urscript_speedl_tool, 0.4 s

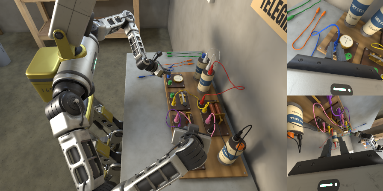R 161 586 342, 23 67 71, -95 0 30, 24. L 141 767 866, 75 59 30, 37 0 -93, 11. Base. Camera 845, -1 75 66, 100 2 0

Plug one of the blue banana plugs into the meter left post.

speedl(in_tool([0.000, 0.000, 0.000, 0.00, 0.00, 0.00]), a=5) # right
rq_move(199) # right
speedl(in_tool([0.000, 0.000, 0.000, 0.00, 0.00, 0.00]), a=5) # left
rq_move(200) # left
set_base([0.000, 0.000, 0.000])
